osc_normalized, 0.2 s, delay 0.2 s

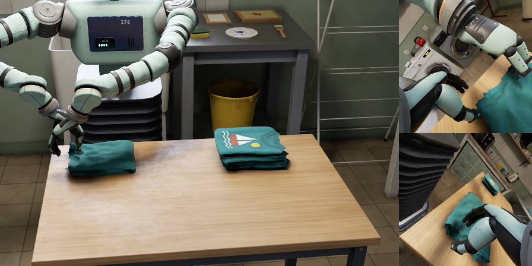R 397 -165 60, 1 -6 -100, 1 100 -6, 45, tips 13 11 104, 18 68 105, 3 68 105. L 508 -152 85, 0 14 -99, 1 99 14, 49, tips 12 -9 104, 18 -70 105, 3 -70 105. Base. Camera 2079 33 941, -88 12 -46, 12 99 2

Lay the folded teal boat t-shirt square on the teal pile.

[-0.029, 0.026, -0.007, 0.107, -0.007, -0.002, -0.44, -0.001, -0.013, 0.000, 0.000, 0.019, 0.000, 0.000, 0.019, 0.000, -0.015, 0.001, -0.054, 0.042, 0.008, 0.001, -0.49, -0.003, 0.011, 0.000, 0.000, -0.017, 0.000, 0.000, -0.017, 0.000, 0.000, 0.000, 0.000]
